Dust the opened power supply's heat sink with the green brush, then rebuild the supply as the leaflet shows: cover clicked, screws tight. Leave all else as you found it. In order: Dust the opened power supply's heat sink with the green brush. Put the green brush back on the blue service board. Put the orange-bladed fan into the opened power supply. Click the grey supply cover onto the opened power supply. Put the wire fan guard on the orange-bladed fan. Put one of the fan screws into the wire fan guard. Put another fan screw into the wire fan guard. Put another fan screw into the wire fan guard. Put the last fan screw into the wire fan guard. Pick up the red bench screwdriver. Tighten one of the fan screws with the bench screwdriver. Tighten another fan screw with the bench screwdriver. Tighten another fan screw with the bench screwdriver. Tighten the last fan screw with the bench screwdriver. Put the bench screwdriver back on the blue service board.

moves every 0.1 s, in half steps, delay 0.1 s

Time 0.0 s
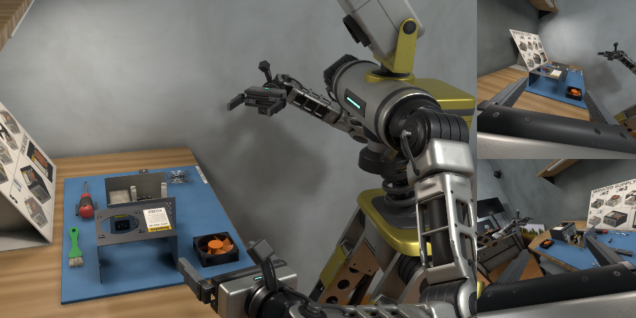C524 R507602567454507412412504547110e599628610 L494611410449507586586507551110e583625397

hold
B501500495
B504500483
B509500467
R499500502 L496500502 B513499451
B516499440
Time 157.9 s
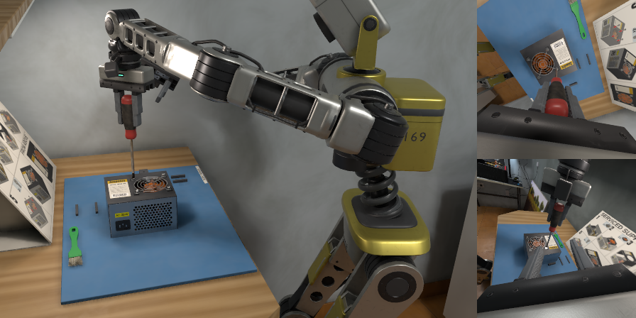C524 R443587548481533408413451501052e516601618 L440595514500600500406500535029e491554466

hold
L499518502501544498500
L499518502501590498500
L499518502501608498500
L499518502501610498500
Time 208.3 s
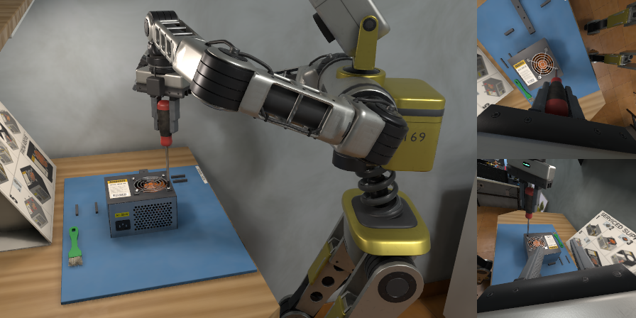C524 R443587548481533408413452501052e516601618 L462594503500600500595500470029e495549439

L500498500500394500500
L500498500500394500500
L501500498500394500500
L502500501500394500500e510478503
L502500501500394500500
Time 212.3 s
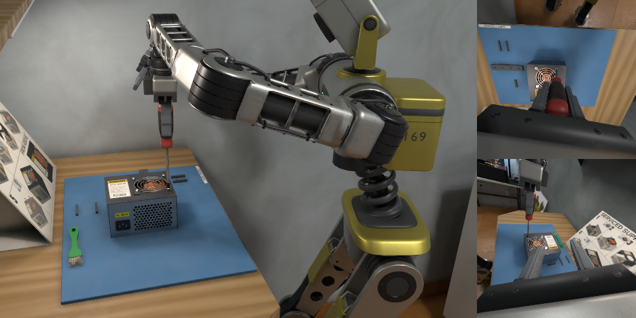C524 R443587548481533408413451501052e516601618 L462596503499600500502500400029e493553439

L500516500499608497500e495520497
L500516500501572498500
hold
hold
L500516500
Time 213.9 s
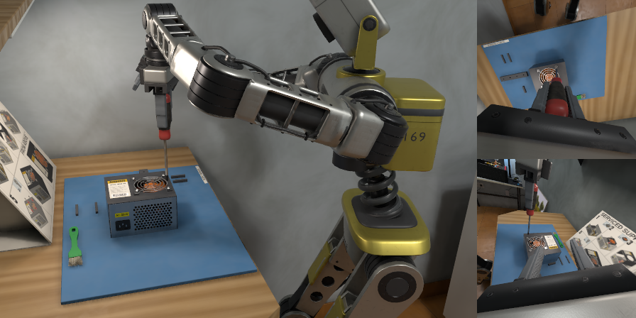C524 R443587548481533408413452501052e516601618 L461591503500600500488500401029e493552440

L497490498500396500500e511474502
L495488497500396500500
L489490496500396500500
L482496494500396500500
L480498495500398500500
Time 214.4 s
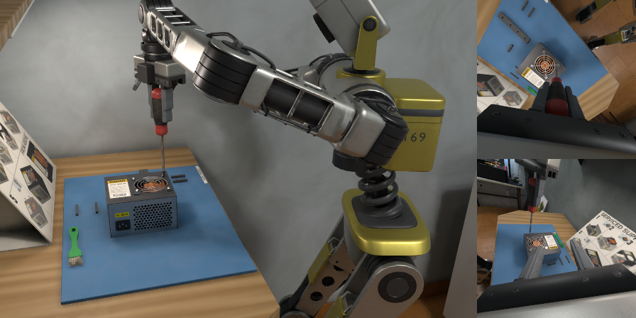C524 R443587548481533408413452501052e516601618 L460588502500600500574500433029e495546441

L481496493500398500500
L482496494500396500500
L482496494499396502500
L480496495499396502500e507482511
L480498495500396500500e507484511
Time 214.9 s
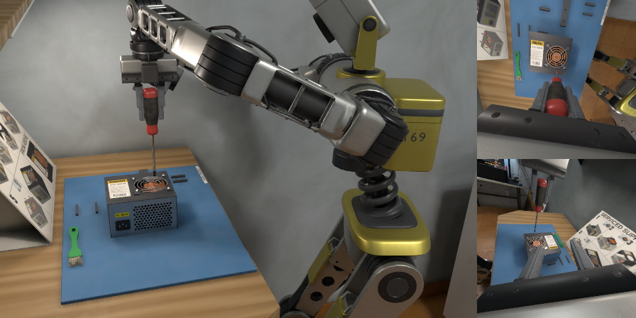C524 R443587548481533408413452501052e516601618 L454587500500600500595500531029e496544443

L482500494500396500500e504488509
L486504496500396500500e503490507
L489506496500396500500e503490507
L489508496500396500500e505492508
L489506496500396500500
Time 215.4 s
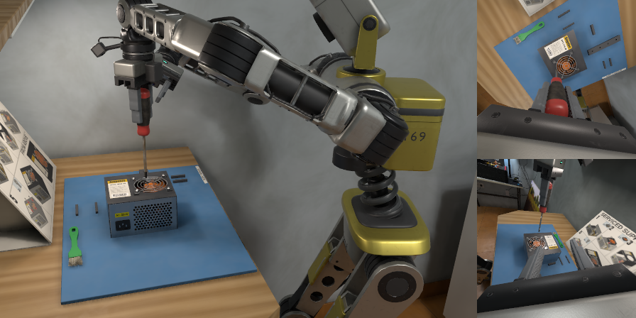C524 R443587548481533408413452501052e516601618 L450588499500600500528500596029e497540445

L489506496500396500500
L488506497500398500500
L488508497500398500500
L492506498500396500500
L497506498500396500500
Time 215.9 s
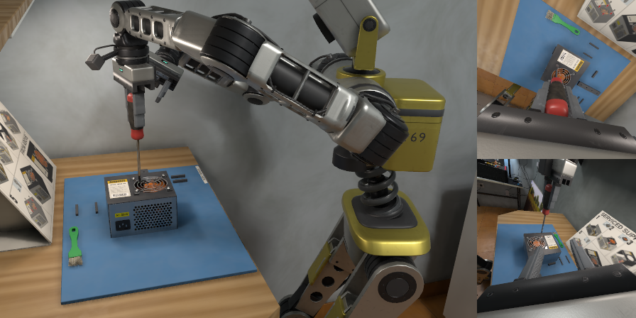C524 R443587548481533408413452501052e516601618 L447589498500600500446500584029e498539448

L498506499500396500500
L498508499500396500500e507484511
L497506501500396500500e510482515
L498506499500400500500
L497506498500418500500
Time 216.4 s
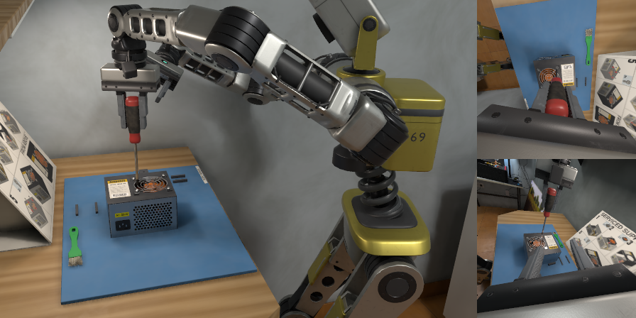C524 R443587548481533408413452501052e516601618 L446591498500600500400500494029e500535450

L498508499500440500500
L498504499500466500500
L500500500
hold
hold
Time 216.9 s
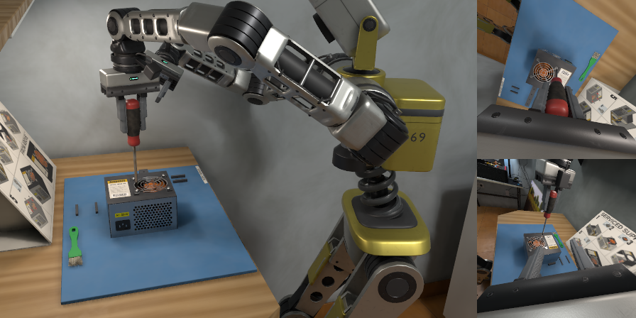C524 R443587548481533408413452501052e516601618 L445593497500600500414500449029e501534451

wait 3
L500502500
L498504499501500498500
L498508499
L500510500
L502512501
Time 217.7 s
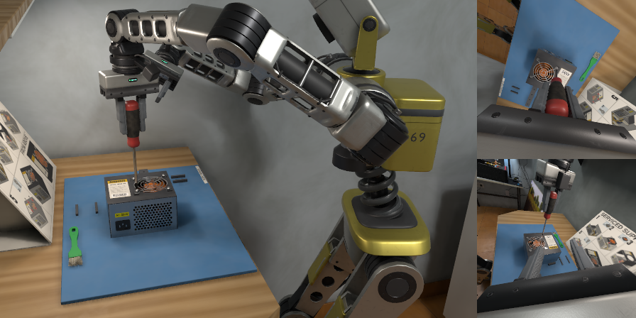C524 R443587548481533408413452501052e516601618 L445594498500600501414501449029e500535451

L500512500500508500500
L500508500498544499500
L500510500498584499500
L500510500500604500500
L501510498501610498500
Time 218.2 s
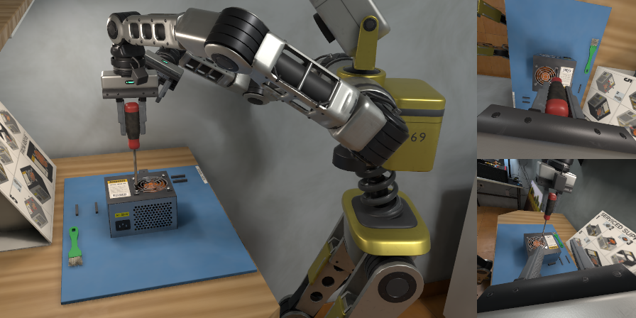C524 R443587548481533408413451501052e516601618 L445595498500600500401500488029e499536450

L498510499501610498500
L498510499498610499500
L500510500500610500500
L500510500500610500500e493514491
L498510499501610498500e492514493
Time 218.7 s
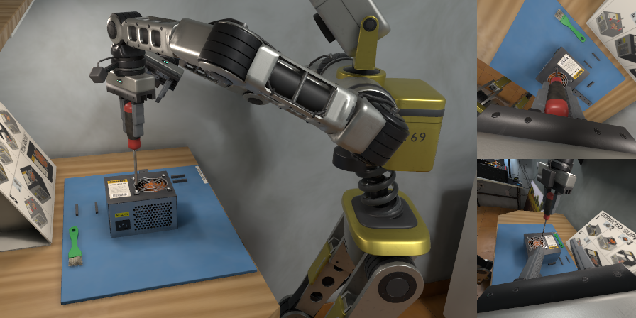C524 R443587548481533408413451501052e516601618 L445595498500600500429500570029e497541447

L498510499500612500500e492516493
L498510499500610500500
L500510500500610500500
L498510499500610500500
L498510499500610500500
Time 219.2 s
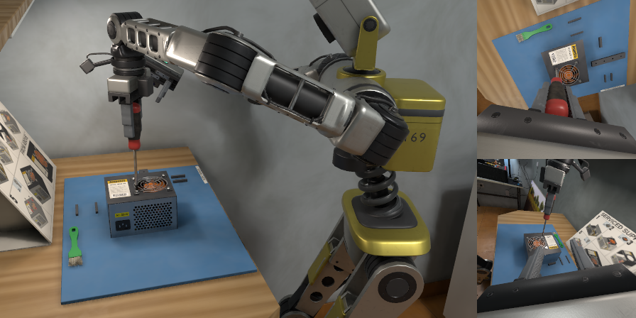C524 R443587548481533408413451501052e516601618 L445595498500600500521500598029e495544446

L498510499501610498500
L498510499500610500500
L500508500500610500500
L500508500500610500500e494510499
L500508500500610500500e496506500
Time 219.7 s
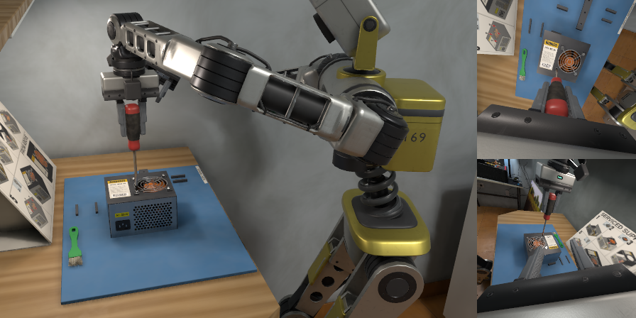C524 R443587548481533408413451501052e516601618 L445595498500600500597500525029e494549445

L500508500501610498500
L500508500501610498500
L500508500500610500500
L500508500500612500500
L499508502498612499500
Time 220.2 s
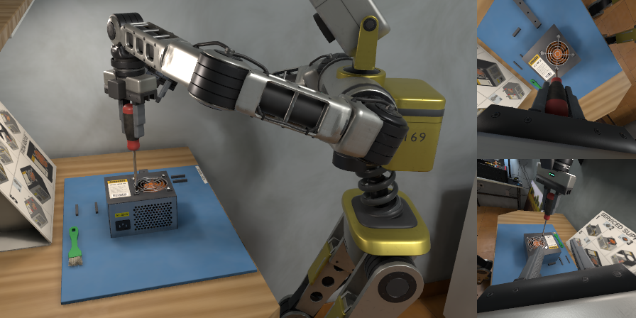C524 R443587548481533408413452501052e516601618 L445595498500600500580501440029e493551444

L499508502499610497500
L500508500501610498500
L500508500500610500500
L500506500500602500500
L500498500
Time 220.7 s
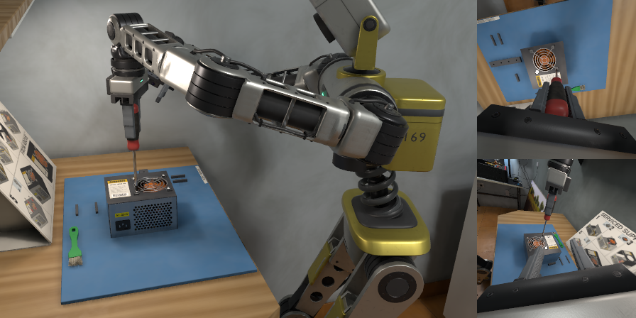C524 R443587548481533408413451501052e516601618 L445595498500600500491500400029e492554444

L500492500501504498500e503488502
L500490500500452500500
L500494500498414499500
L500498500500398500500
L500500500500394500500
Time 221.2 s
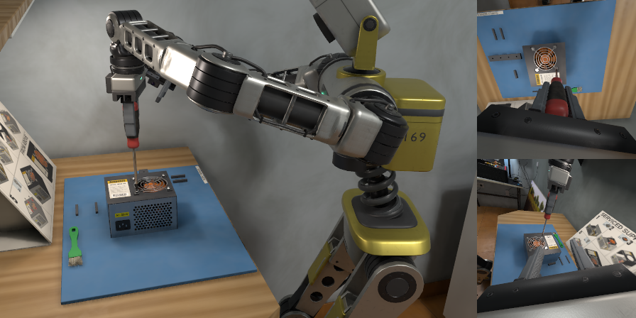C524 R443587548481533408413452501052e516601618 L445594498501600500510500400029e492552445

L500500500500394500500
L500500500500394500500
L500500500500394500500
L500498500500394500500
L500498500500394500500e505484503
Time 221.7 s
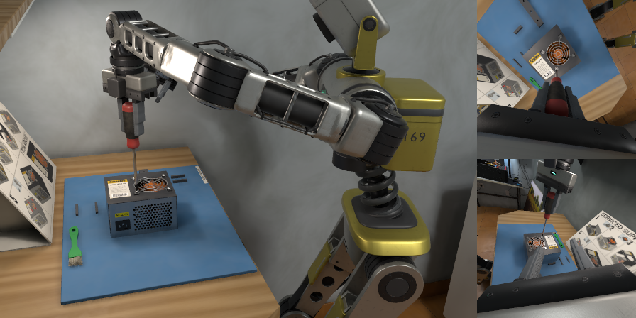C524 R443587548481533408413452501052e516601618 L445594498500600500588500453029e493551445

L500500500500394500500
L501500498500394500500
L501500498500394500500
L501500498498394499500
L502498501500394500500
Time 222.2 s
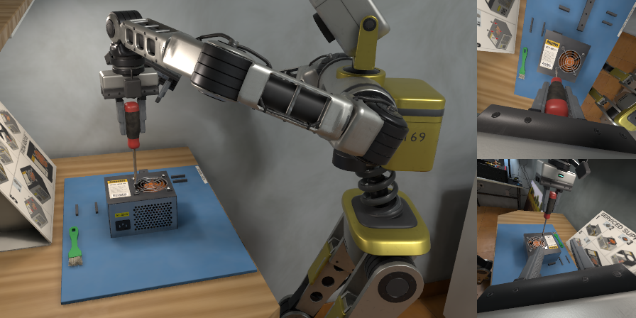C524 R443587548481533408413452501052e516601618 L445594497500600500588500547029e494547445

L499498502500394500500
L500500500500394500500e508482507
L500500500498394499500
L502498501500394500500
L500500500500394500500
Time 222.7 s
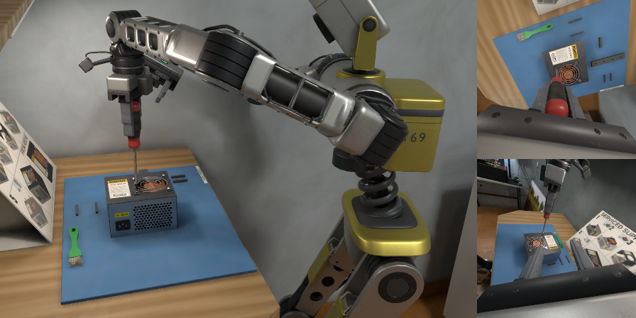C524 R443587548481533408413452501052e516601618 L445594498500600500510500599029e496544446

L501500498500394500500
L500500500500394500500
L502500501498400499500
L500498500498438499500
L499498502500478500500
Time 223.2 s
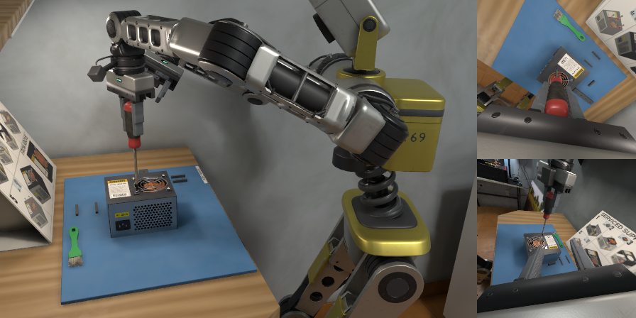C524 R443587548481533408413452501052e516601618 L445594498500600500427500568029e497541448

L500500500500496500500
hold
hold
L500500500500456500500
L500502500500420500500e508484507
L500508500500440500500
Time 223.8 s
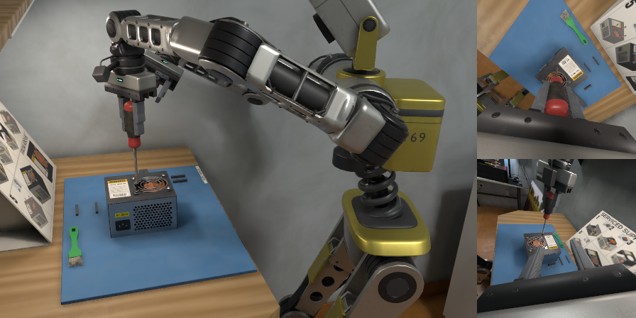C524 R443587548481533408413452501052e516601618 L445594498500600500417500555029e497540448

L500514500500484500500
L500512500500540500500
L500508500500584500500
L500508500500606500500
L498508499501610498500
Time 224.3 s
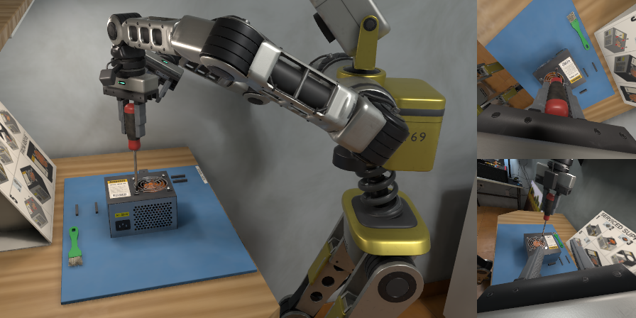C524 R443587548481533408413451501052e516601618 L445595498500600500413500550029e497540448

L498508499501610498500
L500508500500610500500
L500508500500610500500
L500508500501610498500
L498508499501610498500e496512495
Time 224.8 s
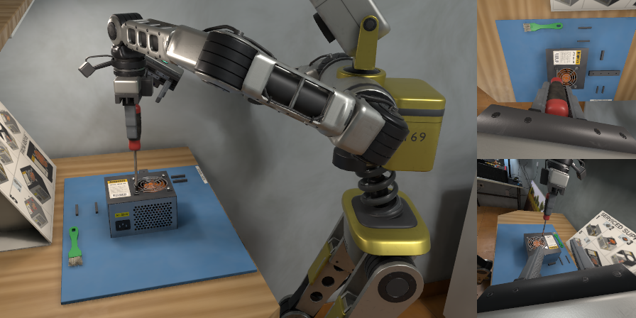C524 R443587548481533408413451501052e516601618 L445595498500600500504500600029e495544446

L500508500501610498500
L500508500500610500500
L500508500501610498500
L498508499501610498500
L498508499501610498500
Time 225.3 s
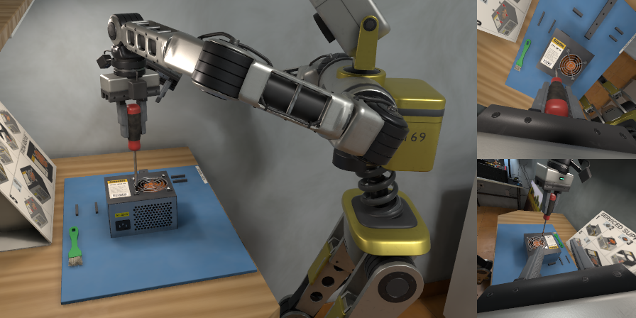C524 R443587548481533408413451501052e516601618 L445595498500600500586500551029e494547445

L500508500501610498500
L500508500501610498500
L500508500501610498500e498510496
L500508500501610498500
L500508500501610498500
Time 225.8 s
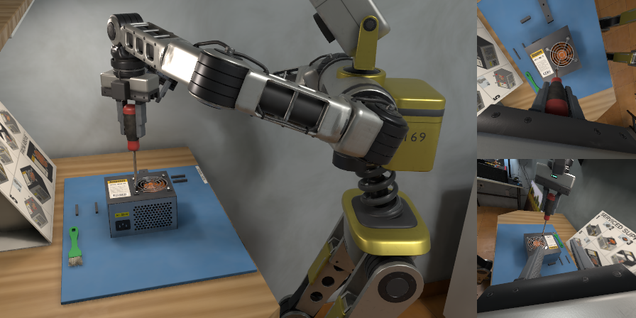C524 R443587548481533408413451501052e516601618 L445595498500600500590500456029e493551445

L500508500501610498500
L500508500501610498500
L500508500501612498500
L500508500501612498500
L500506500500602500500
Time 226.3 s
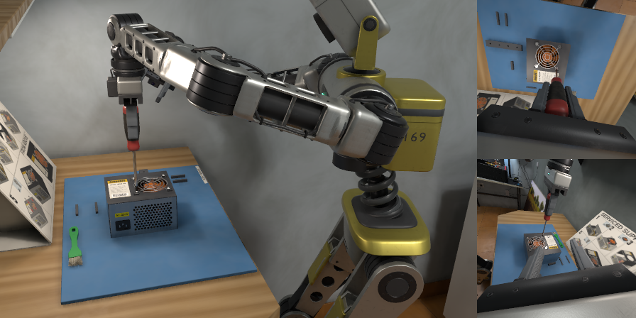C524 R443587548481533408413451501052e516601618 L445596498500600500511500401029e492553444

L500498500500558500500
L500492500501504498500
L500490500501452498500e503488502
L500494500498414499500e505484503
L500498500498398499500
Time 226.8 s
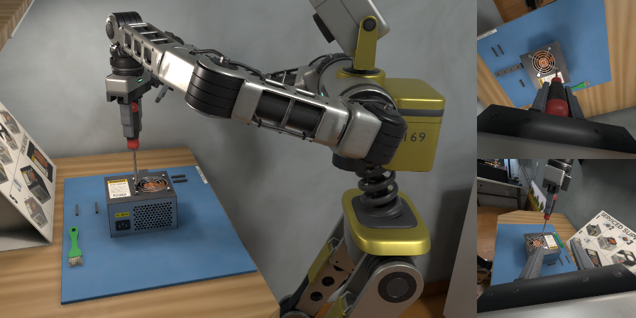C524 R443587548481533408413452501052e516601618 L445594498501600501482501402029e492554445

L500500500500394500500
L501500498499394502500
L501498498500394500500
L500498500500394500500
L498500499500394500500
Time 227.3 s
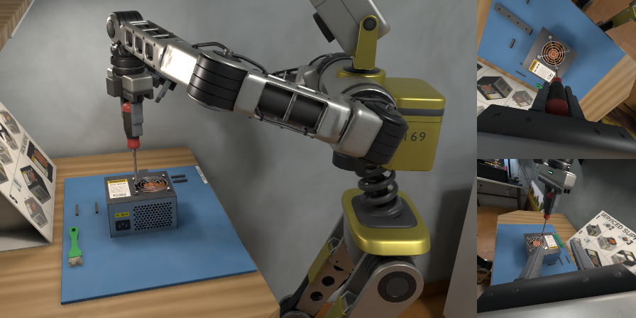C524 R443587548481533408413452501052e516601618 L445594498500600500570500429029e492551445

L500500500500394500500e505484503
L500500500500394500500
L500498500500394500500
L500498500500394500500
L500500500498394499500
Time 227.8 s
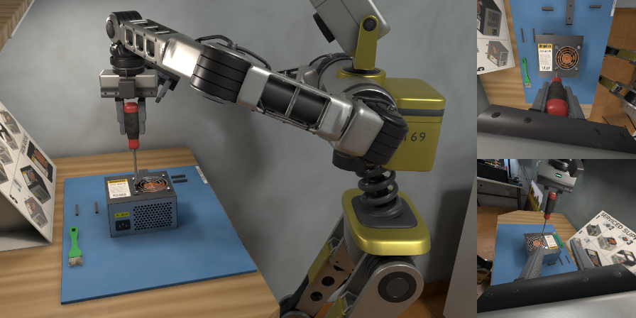C524 R443587548481533408413452501052e516601618 L445594498500600500598500519029e494548445

L502500501498394499500
L500500500500394500500
L500500500500394500500e508482502
L501500498500394500500
L502498501499394502500
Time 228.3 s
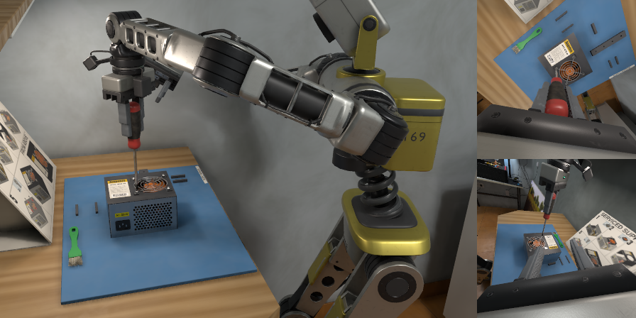C524 R443587548481533408413452501052e516601618 L445594497501600500539499592029e495545446

L502500501498394499500
L500500500498394499500
L500500500500394500500
L500498500500394500500
L500498500500394500500e510482511
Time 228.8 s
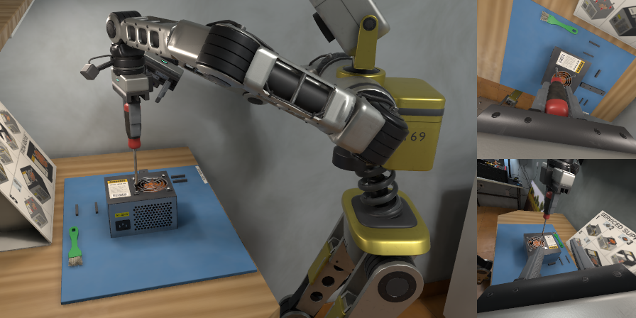C524 R443587548481533408413452501052e516601618 L445594498500600500445500584029e496541447

L500500500500400500500
L500510500500436500500
L500520500
L500516500
hold
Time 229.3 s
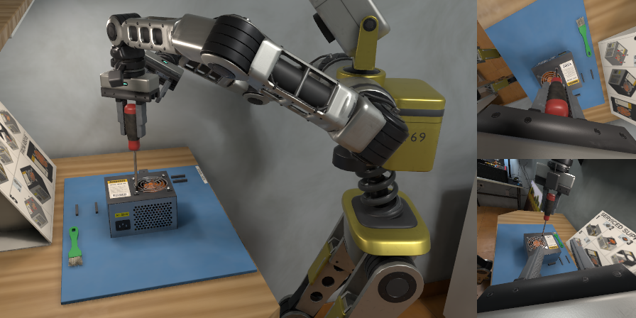C524 R443587548481533408413452501052e516601618 L445596498500600501405500531029e498539448

L500512500
hold
L500512500498508499500
L500512500498544499500
L500512500498586499500
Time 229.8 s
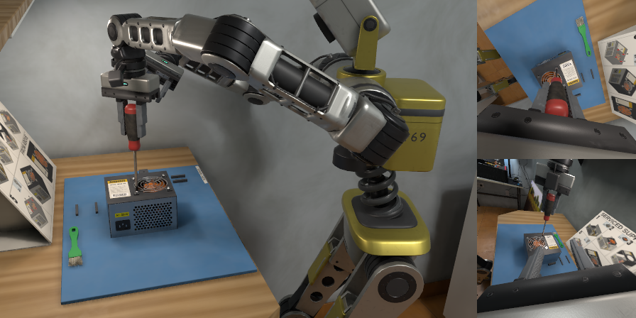C524 R443587548481533408413451501052e516601618 L445596498500600500407500536029e498539448

L499512497501606498500
L499512497501610498500
L500514500501610498500
L500514500500610500500
L500514500500610500500e493512496
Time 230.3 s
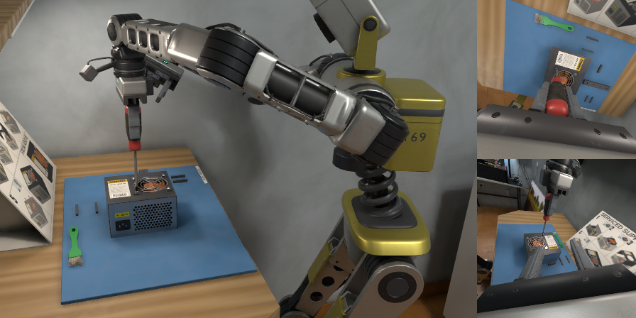C524 R443587548481533408413451501052e516601618 L445596498500600500474500597029e496543446

L498514499501610498500
L498514499499612497500
L500514500501612498500
L500514500501610498500
L500514500501610498500
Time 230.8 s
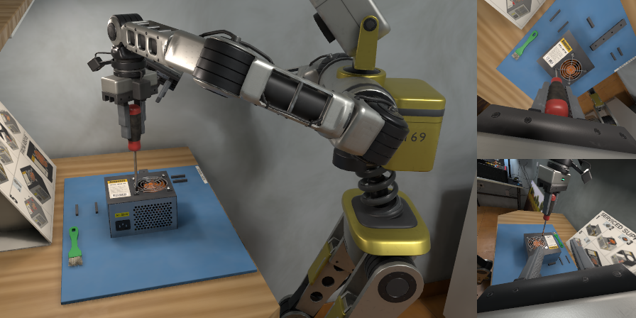C524 R443587548481533408413451501052e516601618 L445596498500600500567500574029e495546445

L500514500501610498500
L500514500501610498500
L500514500501610498500
L500514500499612497500
L500514500499612497500e497512498
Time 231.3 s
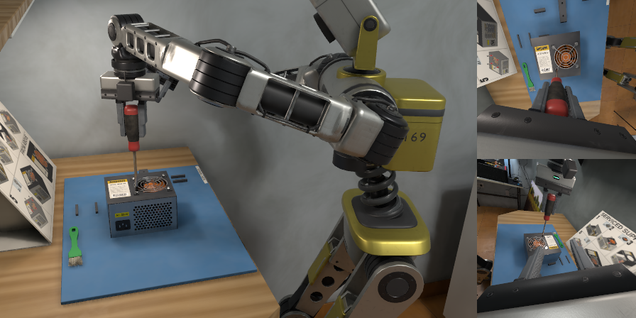C524 R443587548481533408413451501052e516601618 L445596498499600500599501484029e493550444

L500514500501610498500e498508496
L500514500501610498500
L500514500499610497500
L500514500499610497500
L500514500499612497500
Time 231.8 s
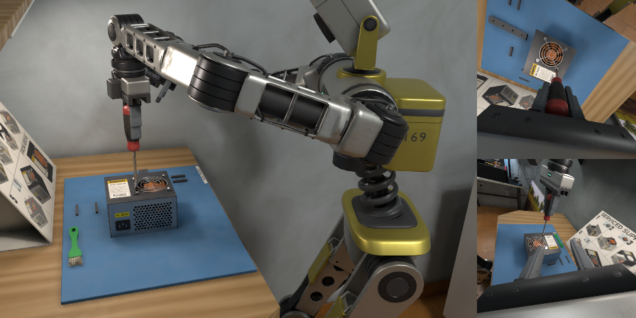C524 R443587548481533408413451501052e516601618 L445596498499600500549500413029e492552444

L500514500501612498500
L500514500501604498500
L500516500499566497500
L500516500499528497500
hold
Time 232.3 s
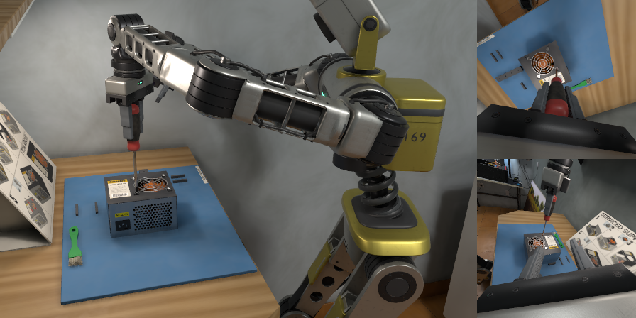C524 R443587548481533408413451501052e516601618 L445596498500600500465500406029e491554444

hold
L500508500501494498500
L500500500499486497500
L500494500499488497500
L501488498500488500500
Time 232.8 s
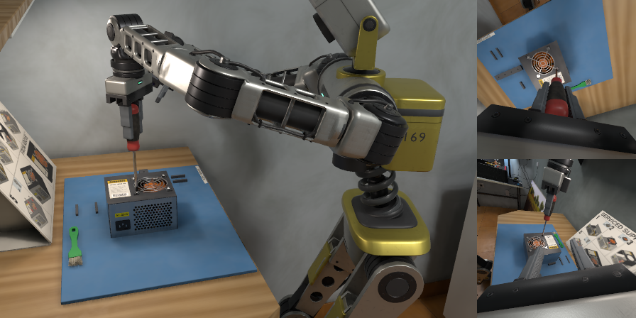C524 R443587548481533408413452501052e516601618 L445596498500600500470500405029e491554444

L503488499500456500500
L500496500500418500500
L500500500500398500500e504486500
L500500500500394500500
L500498500500394500500
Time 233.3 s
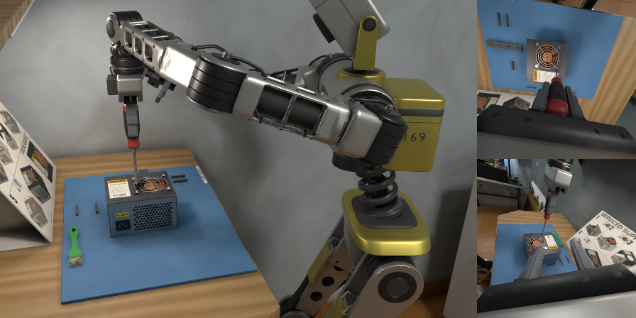C524 R443587548481533408413452501052e516601618 L445594498500600500531500405029e492552445

L500500500500394500500
L498500499500394500500
L498502499500402500500
L500510500500438500500
L502516501500476500500
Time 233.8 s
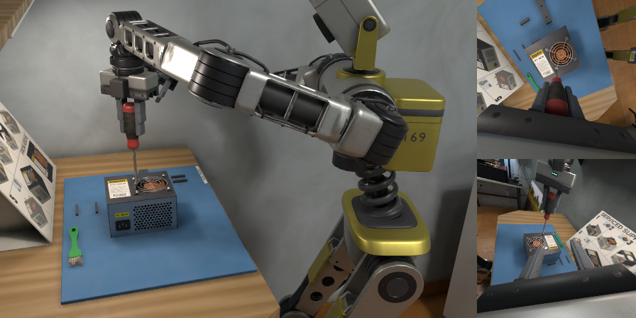C524 R443587548481533408413452501052e516601618 L445594498500600500592500462029e493550445

L501512498
hold
L500506500
hold
L500508500498506499500
L500510500498530499500
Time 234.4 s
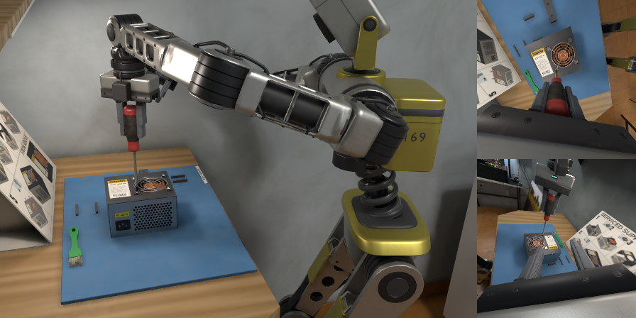C524 R443587548481533408413452501052e516601618 L445596498500600500596500472029e493551444

L500512500500556500500
L500512500500568500500
L500512500499572497500e498508499
L500514500499574497500e497506501
L500514500498576499500
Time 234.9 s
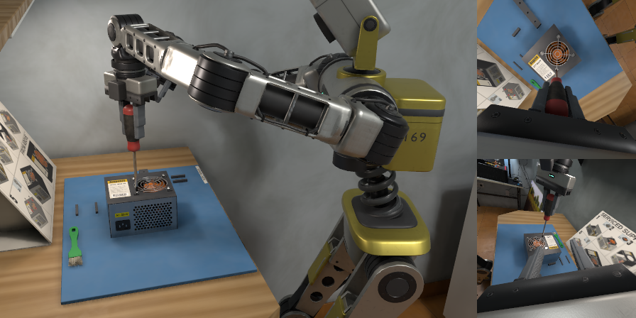C524 R443587548481533408413451501052e516601618 L445596498500600500576501435029e492552444

L500514500500578500500
L500514500500574500500
L500514500498552499500
hold
hold
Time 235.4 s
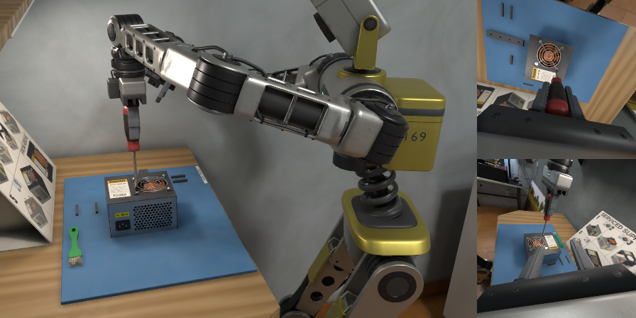C524 R443587548481533408413451501052e516601618 L445596498500600500532501405029e492553444

hold
R505500499503498490500 L500506500498498499500
R514498496507496481500 L500496500498486499500
R521494496509494473500 L500484500501488498500
R525492496509494468500 L502476501503490499500
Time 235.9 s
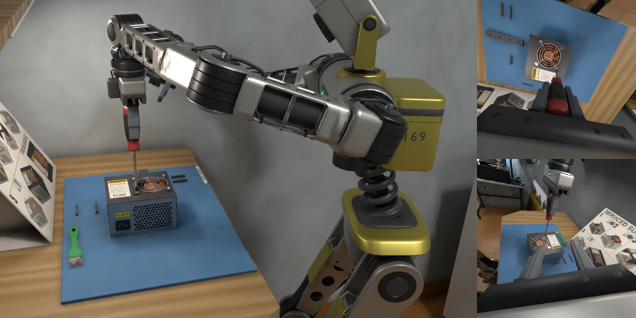C524 R445587548485536408409458498052e515599618 L445596498500600500535500406029e492552444

R528492496510492467500 L506484510509474501500
R528494496511492465500 L510494522516450500500
R525494496510494467500 L514498531525426496500
R524492498508494470500 L517498538533410492500e508500463
R520494498506494478500 L519496542537404485500
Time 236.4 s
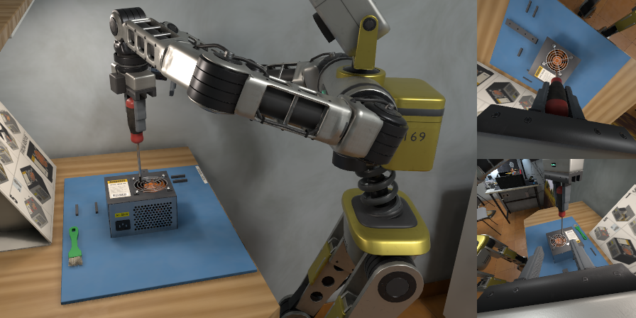C524 R452585547503547412401487489052e511593616 L447592502499599511566509426029e493552441

R514496499505496484500 L518494541537402480500
R507498500 L518496541537404473500
L518496541538406467500
L518494541540408461500
L518492541541412455500e510504471
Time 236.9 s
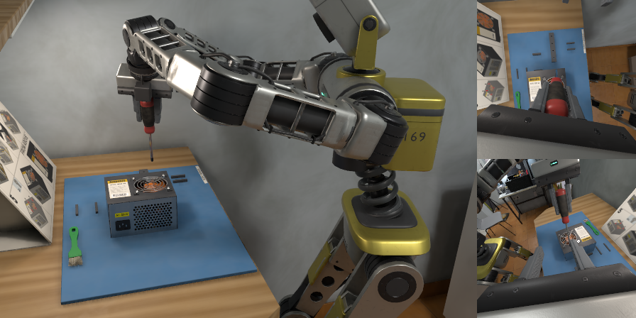C524 R455584547512550414401500486052e509591614 L451592512494592539600506499029e495553431

L518492541540416449500
L518492541540420445500
L516494535540422440500
L515494530537428438500
L512494523529444447500
